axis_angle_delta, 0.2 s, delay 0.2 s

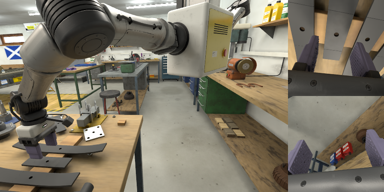R 275 -415 336, 0 0 -100, 0 -100 0, 94. L 196 676 78, 0 0 -100, -63 78 0, 56. Base. Camera -347 710 383, 70 -65 -30, -69 -72 -4

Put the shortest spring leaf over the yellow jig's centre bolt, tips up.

right position: 0.0 0.0 0.0
left position: 0.0 0.1 -1.1; rotation: 0.85 0.10 0.52 0.1
